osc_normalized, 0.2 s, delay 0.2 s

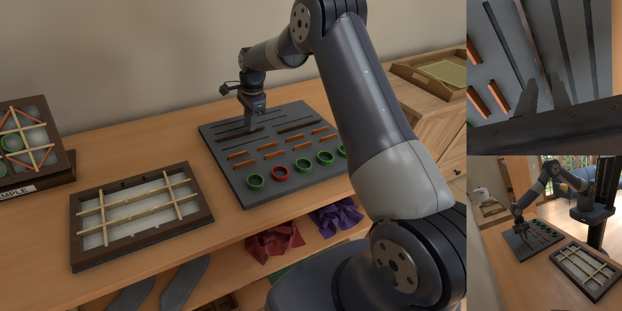R 658 -48 60, 0 0 -100, 100 0 0, 22. Base. Camera 6 302 605, 67 -30 -68, -41 -91 0

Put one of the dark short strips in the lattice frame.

[-0.006, 0.079, -0.054, 0.000, 0.000, 0.000, 0.59, 0.000, 0.000, 0.000]
